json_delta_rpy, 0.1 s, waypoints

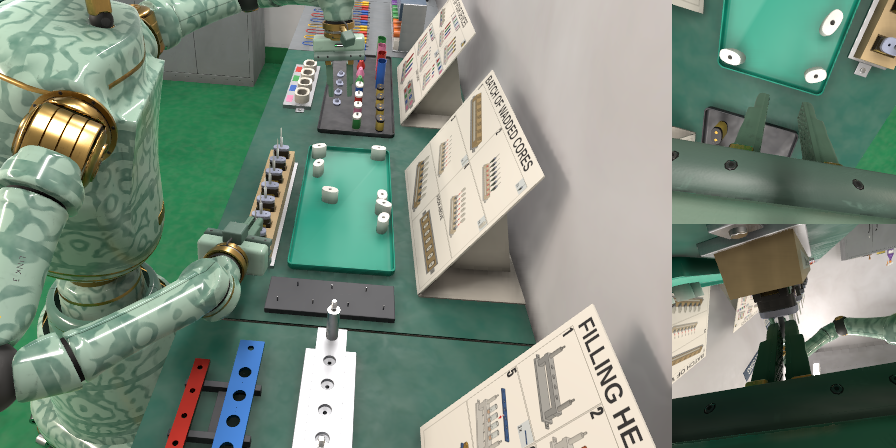R 359 -159 84, 27 95 -15, -96 28 1, 5. L 542 233 170, 7 -12 -99, -99 8 -8, 30. Base. Camera 411 -941 678, 10 79 -60, 100 -8 5

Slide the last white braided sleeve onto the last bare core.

{"right": {"position": {"x": 0.3, "y": 0.3, "z": 0.3}, "rotation": {"roll": -0.1, "pitch": 0.0, "yaw": 0.0}, "grip": 0.06}, "left": {"position": {"x": 0.5, "y": 0.1, "z": 0.6}}, "base": {"forward": -0.5, "left": -0.3, "turn_left": -0.1}}
